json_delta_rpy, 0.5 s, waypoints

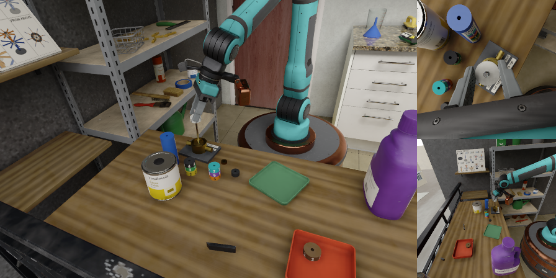R 605 -298 153, 23 -38 -89, -86 -52 0, 34. Camera 1254 -1 542, -76 -31 -57, -31 95 -9

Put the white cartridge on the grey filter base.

{"arm": {"position": {"x": 0.6, "y": 0.1, "z": -80.3}, "grip": 0.25}}
